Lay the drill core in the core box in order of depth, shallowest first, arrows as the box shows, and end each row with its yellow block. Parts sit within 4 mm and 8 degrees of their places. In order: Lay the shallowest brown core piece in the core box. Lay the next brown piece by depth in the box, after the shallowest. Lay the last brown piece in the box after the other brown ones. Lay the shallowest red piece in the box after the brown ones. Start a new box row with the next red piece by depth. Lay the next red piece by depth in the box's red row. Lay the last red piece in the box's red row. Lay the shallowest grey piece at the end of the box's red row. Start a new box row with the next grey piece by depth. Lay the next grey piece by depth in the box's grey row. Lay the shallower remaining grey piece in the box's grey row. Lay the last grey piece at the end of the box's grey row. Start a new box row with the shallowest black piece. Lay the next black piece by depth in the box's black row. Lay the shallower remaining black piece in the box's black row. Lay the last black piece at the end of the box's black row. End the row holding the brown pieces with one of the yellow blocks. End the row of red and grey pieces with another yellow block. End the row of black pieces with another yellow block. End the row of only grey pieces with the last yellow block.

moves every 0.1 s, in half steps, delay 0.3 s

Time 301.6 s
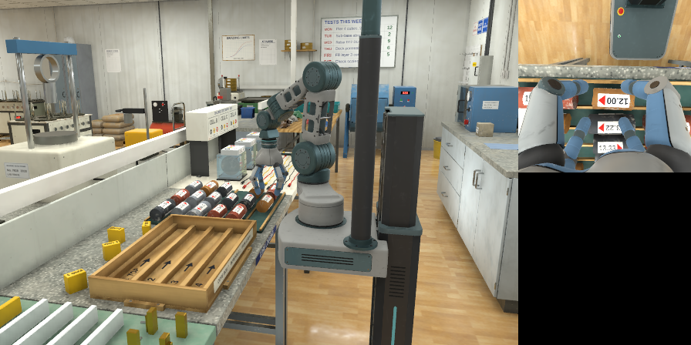C514 R508616642500600500415500447079t500451658i549500658m500549658r451500658e549510598

hold
R503504497m500498500
hold
R498504496m500497500
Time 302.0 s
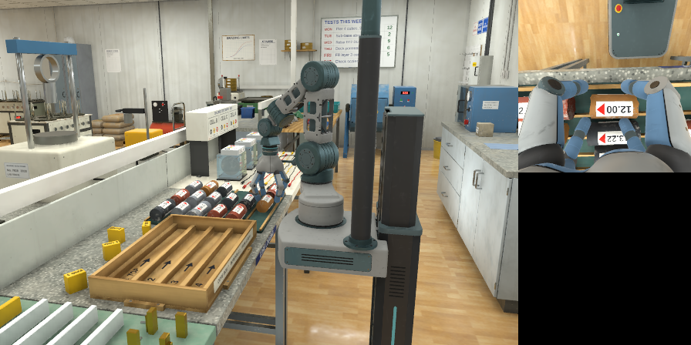C514 R509621642500600499413499451080t500451658i549500658m500551657r451500658e548510603

R491504489
R483506483503498497500m500497500
R480508483e491498508
R482510487e490498515
R491514495m500500501e489500517
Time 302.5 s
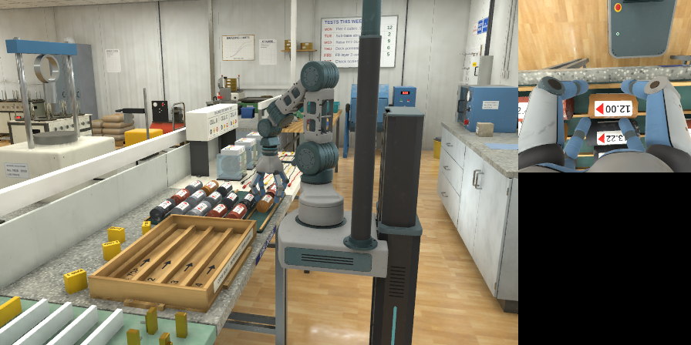C514 R508622641499600499413499451079t500451658i549500658m500549657r451500658e548510603

R497514497m500501500e492502512
R500508500
R500502500
Rm500501500
